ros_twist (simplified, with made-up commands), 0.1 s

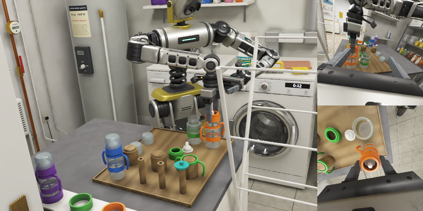R 508 -131 145, 0 0 -100, -55 84 0, 56. L 377 -17 195, 33 -94 -1, -94 -33 0, 110. Base. Camera 1519 -789 655, -86 37 -36, 42 91 -8

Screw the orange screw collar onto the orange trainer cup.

right_twist: {linear: {x: -0.001, y: 0.000, z: -0.024}, angular: {x: 0.00, y: 0.00, z: 0.00}}
right_gripper: {position: 0.047}
left_twist: {linear: {x: 0.000, y: 0.000, z: 0.000}, angular: {x: 0.00, y: 0.00, z: 0.00}}
left_gripper: {position: 0.110}
cmd_vel: {linear: {x: 0.000, y: 0.000}, angular: {z: 0.00}}
